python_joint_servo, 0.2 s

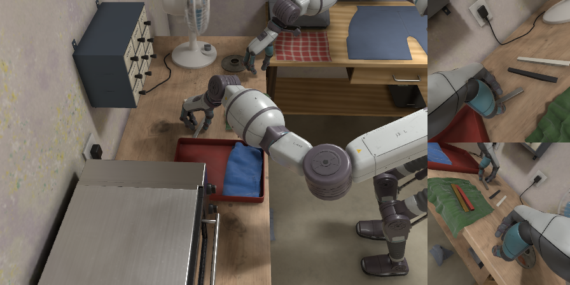R joints 80 73 -64 115 64 -50 20, 669 -337 876, 0 -1 -100, 91 42 -1, 24, tips 21 36 153, 30 80 155, 6 81 154. L joints 97 24 -78 80 46 -62 44, 886 -18 847, -1 1 -100, -96 28 1, 25, tips 21 -35 154, 30 -81 155, 5 -81 155. Torso joints 435. Base. Camera 700 984 1855, 9 -67 -74, -100 -9 -4
right.servo_j([1.398, 1.279, -1.125, 2.012, 1.122, -0.870, 0.349])
right.gripper.move(0.024)
right.move_thumb(0.021, 0.036, 0.153)
right.move_index(0.030, 0.080, 0.155)
right.move_middle(0.006, 0.081, 0.154)
left.servo_j([1.690, 0.415, -1.365, 1.398, 0.809, -1.085, 0.775])
left.gripper.move(0.025)
left.move_thumb(0.021, -0.035, 0.154)
left.move_index(0.030, -0.081, 0.155)
left.move_middle(0.005, -0.081, 0.155)
torso.move(0.435)
base.move(0.000, 0.000, 0.000)

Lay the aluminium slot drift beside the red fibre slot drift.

right.move_thumb(0.021, 0.036, 0.154)
right.move_index(0.030, 0.081, 0.155)
left.servo_j([1.686, 0.414, -1.365, 1.395, 0.806, -1.081, 0.775])
